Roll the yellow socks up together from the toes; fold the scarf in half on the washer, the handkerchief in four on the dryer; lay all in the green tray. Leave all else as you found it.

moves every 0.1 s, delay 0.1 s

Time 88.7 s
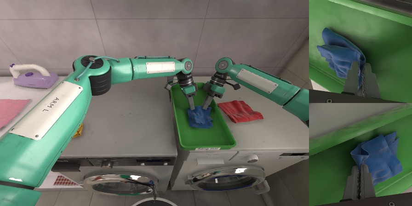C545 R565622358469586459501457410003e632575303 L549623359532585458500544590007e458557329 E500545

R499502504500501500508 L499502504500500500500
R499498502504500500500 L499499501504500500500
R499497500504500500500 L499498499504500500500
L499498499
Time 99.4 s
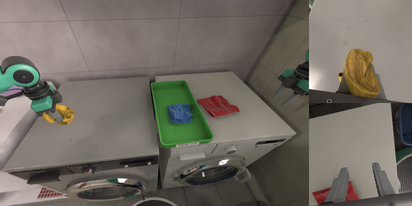C545 R638597347500600500509500400040e661560258 L405604327500600500456500590017e344546258 E500545

B500493490
B500494491
B500496494
B500497496
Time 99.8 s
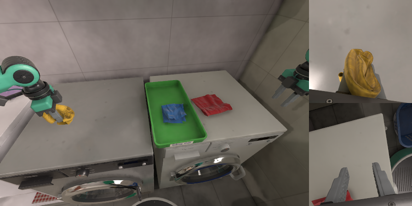C545 R638598347500600500509500400040e661560258 L405604327500600500456500590017e344546258 E500545

hold
B500499499
B500499499
B500499498
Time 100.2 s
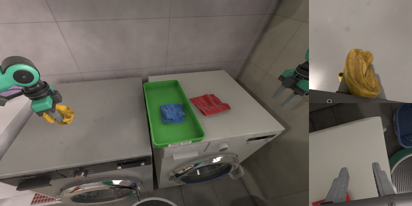C545 R638597347500600500509500400040e661560258 L405604327500600500456500590017e344545258 E500545

hold
hold
hold
hold
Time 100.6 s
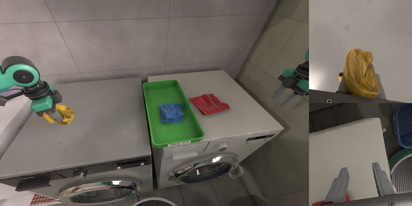C545 R638597347500600500509500400040e661560258 L405604327500600500456500590017e344545258 E500545

L509499499500504499500
L520498499500510499500
L534496499501516499500
L545495498501521498500
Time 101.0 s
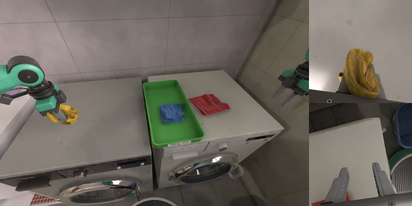C545 R638597347500600500509500400040e661560258 L414603327501600500469500595017e346543264 E500545

L550496498501524497500e517482534
L552497498502524497500
L552497499502524497500
L551498498501524497500
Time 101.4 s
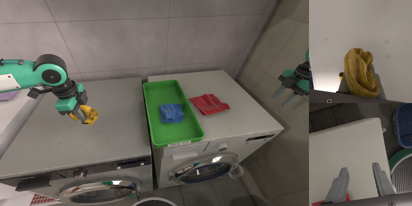C545 R638598347500600500509500400040e661560258 L436602327505600501505499600017e355536279 E500545

L552498498502525497500e528488538
L551499499503524497500e530487536
L551499498503524497500e533491536
L551500498503524497500e536495536
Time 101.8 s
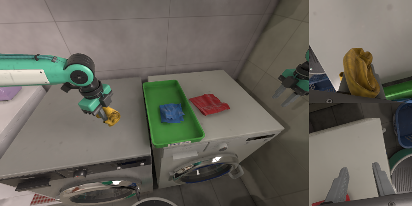C545 R638597347500600500509500400040e661560258 L460601327509600502542495591017e368531296 E500545

L551500499503524497500e536497534
L551500499503524496500e538500532
L551501498504524497500e540500530
L551502498504524497500e542501528
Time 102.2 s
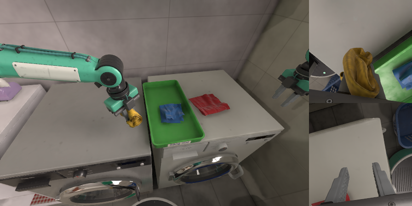C545 R638598347500600500509500400040e661560258 L483602327514599502571488569017e386529311 E500545

L551502499504524497500e542504526
L550503499505523497500e543506524
L549503498505523497500e544507521
L549505498505523497500e543508518
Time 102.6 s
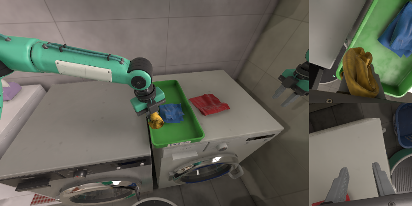C545 R638598347500600500509500400040e661559258 L506604327518598503591482538017e405531321 E500545

L543511499505519495500e534512514
L534518500505514492500
L524525501504508490500
L516530501503502489500
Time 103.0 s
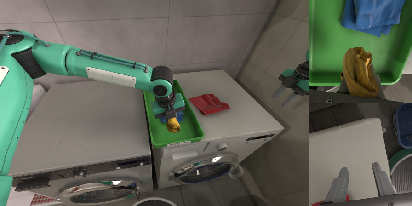C545 R638597347500600500509500400040e661559258 L522611327529596504595471515016e416538327 E500545

L514529502502500490500
L514524502501500492500
L512517501501499494500
L507510501501499496510
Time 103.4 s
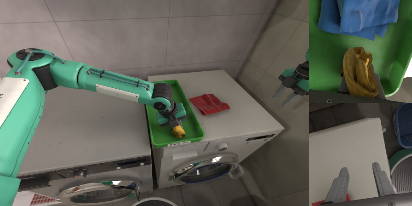C545 R638597347500600500509500400040e661559257 L529623328540591506590460515016e417549328 E500545

L501502500500500501500
L497497499499500507527
L495493498499500511500e518481501
L494491497498500513527
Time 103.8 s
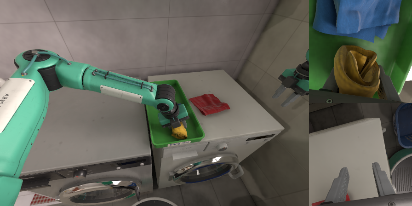C545 R638597347500600500509500400040e661559258 L529622328532595506593467515048e422545329 E500545

L493490497498500514500
L492488498498500515525
L494483498498500514500
L497478498498500512500
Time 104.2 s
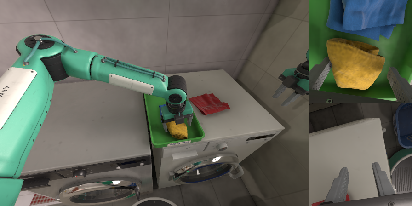C545 R638597347500600500509500400040e661559258 L526616328511599502598489516094e431537329 E500545

L498477499498500508500
L499478499499500504490e507487498
R497498500 L502474500500498502500e507485497
R494498501500499500500 L506469501500494502483e510484496
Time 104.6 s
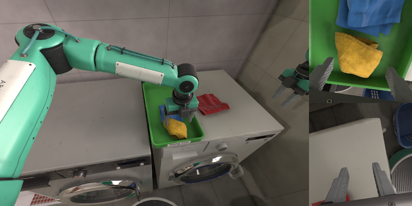C545 R638598347500600500509500400040e661559258 L526607328502600500598497518084e435531327 E500545

R490498503500498501500 L512475505500487501500e514487496
R486498505500498502500 L517483509500481499487e517491497
R482499506499497502500 L521492510500477498500e519497499
R480499507499497502500 L522498511500475498487e521499499
